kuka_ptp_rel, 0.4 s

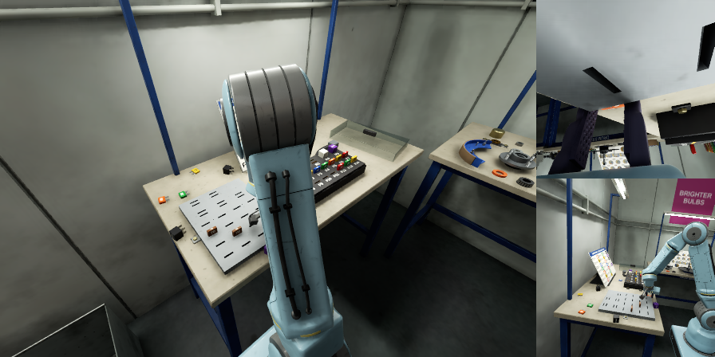R joints 6 17 -22 135 -51 33 104, 346 -226 13, -10 -43 -90, 98 -21 -1, 28. Torso joints 425. Base. Head -38 38. Camera 7 131 561, 61 -49 -62, -62 -78 0

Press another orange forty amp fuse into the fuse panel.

PTP_REL {A1 7.96, A2 -6.09, A3 3.62, A4 -4.06, A5 15.62, A6 2.37, A7 -11.49}
GRIP(0.0)
